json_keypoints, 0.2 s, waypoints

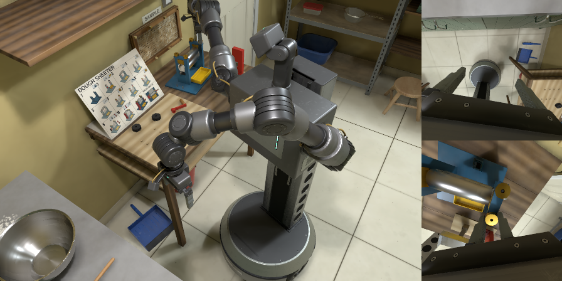R -241 -822 207, 0 0 -100, -59 -80 0, 26. L 528 7 328, 0 0 -100, 0 -100 0, 110. Base. Camera 810 558 1213, -42 -54 -73, -75 65 -5
{"right": {"points": [-240.4, -822.9, 327.2, -227.1, -803.9, 207.3, -254.3, -840.7, 207.2]}, "left": {"points": [527.8, 6.5, 448.4, 527.8, -58.4, 328.4, 527.8, 71.6, 328.5]}, "base": [0.0, 0.0, 0.000]}

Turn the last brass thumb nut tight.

{"right": {"points": [-240.1, -823.2, 326.9, -222.8, -821.1, 206.8, -258.3, -824.1, 206.9]}, "left": {"points": [527.7, 6.9, 448.6, 527.7, -58.0, 328.5, 527.7, 72.0, 328.6]}, "base": [0.1, 0.0, 0.001]}
